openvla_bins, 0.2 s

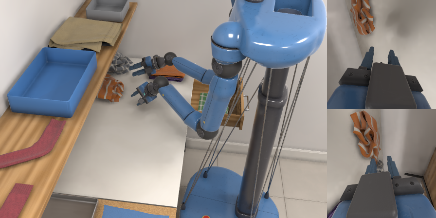R -170 -213 2215, -93 27 24, -36 -69 -63, 34. L -138 -52 2041, -56 30 77, 56 83 8, 43. Base. Camera 2083, 2 -79 -62

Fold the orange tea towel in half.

118 131 130 134 111 116 91 126 128 129 127 128 126 117 128 128 128
